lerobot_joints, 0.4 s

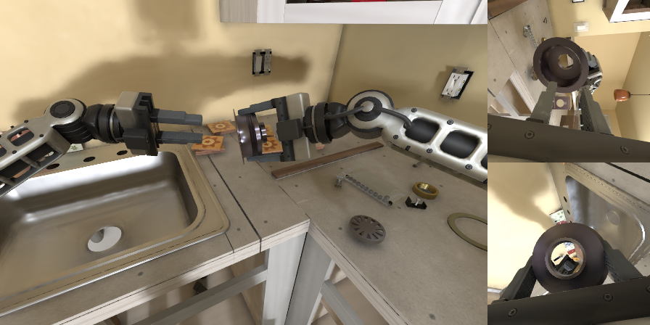R joints 86 17 -81 82 -61 34 -111, 500 153 1125, 9 93 -35, -31 -31 -90, 82. L joints 13 70 -1 110 141 -51 12, 445 240 1148, 42 -90 -11, -22 -22 95, 34. Torso joints 426. Camera 124 30 1319, 79 28 -55, 34 -94 0
{"right_j1.pos": 86.1, "right_j2.pos": 17.1, "right_j3.pos": -80.9, "right_j4.pos": 82.4, "right_j5.pos": -60.6, "right_j6.pos": 33.9, "right_j7.pos": -110.7, "right_grip.pos": 75, "left_j1.pos": 12.9, "left_j2.pos": 70.3, "left_j3.pos": -0.5, "left_j4.pos": 109.7, "left_j5.pos": 140.9, "left_j6.pos": -51.1, "left_j7.pos": 12.4, "left_grip.pos": 31, "t1.pos": 426.1}

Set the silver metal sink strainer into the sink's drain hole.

{"right_j1.pos": 82.8, "right_j2.pos": 18.6, "right_j3.pos": -78.3, "right_j4.pos": 85.8, "right_j5.pos": -58.1, "right_j6.pos": 29.0, "right_j7.pos": -107.6, "right_grip.pos": 62, "left_j1.pos": 13.9, "left_j2.pos": 64.0, "left_j3.pos": -2.8, "left_j4.pos": 108.7, "left_j5.pos": 140.4, "left_j6.pos": -49.1, "left_j7.pos": 9.5, "left_grip.pos": 31, "t1.pos": 426.3}
